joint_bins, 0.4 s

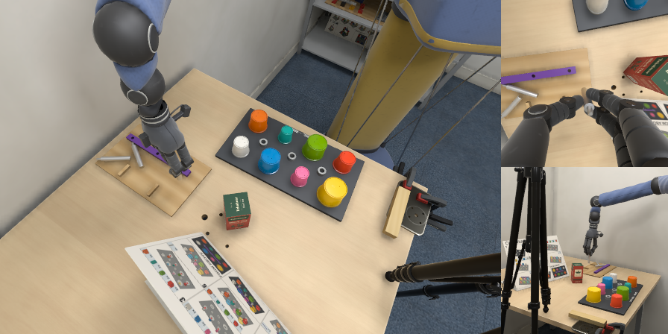R joints 77 95 -95 93 -68 3 39, 481 -844 157, 6 5 -100, 66 75 7, 1, tips 0 -13 176, 15 12 178, -15 10 178. Torso joints 772. Base. Camera 831 -669 783, -49 4 -87, -4 100 7

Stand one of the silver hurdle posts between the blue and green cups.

120 143 133 186 131 111 168 1 128 129 127 128 126 128 128 127 127 128 128 128 128
